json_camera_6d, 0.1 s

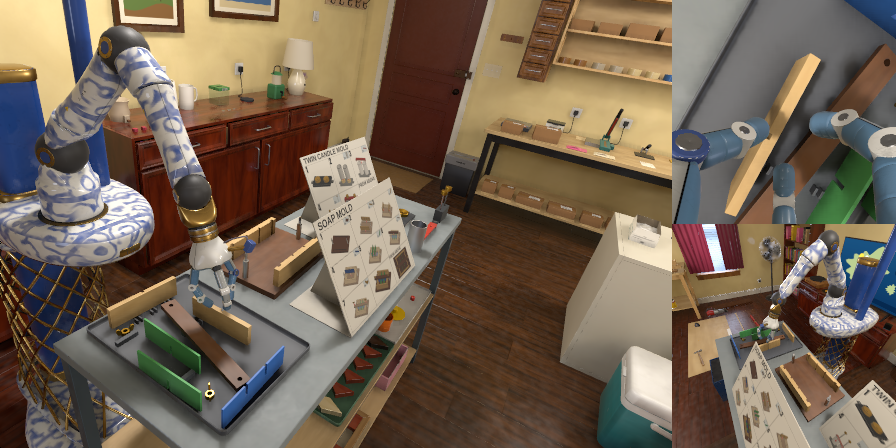R -256 170 917, 16 94 31, -48 35 -81, 38, tips 0 -21 147, 26 15 147, -26 15 147. Base. Camera 1549, 13 -87 -47
{"arm": {"position": [-0.256, 0.170, 0.917], "rotation": [0.863, 0.018, -0.505, -0.480, 0.346, -0.806], "gripper": 0.038, "thumb": [0.000, -0.021, 0.147], "index": [0.026, 0.015, 0.147], "middle": [-0.026, 0.015, 0.147]}, "base": [0.000, 0.000, 0.000]}

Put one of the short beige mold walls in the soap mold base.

{"arm": {"position": [-0.257, 0.173, 0.919], "rotation": [0.863, 0.018, -0.505, -0.480, 0.346, -0.806], "gripper": 0.038, "thumb": [0.000, -0.021, 0.147], "index": [0.026, 0.015, 0.147], "middle": [-0.026, 0.015, 0.147]}, "base": [0.000, 0.000, 0.000]}
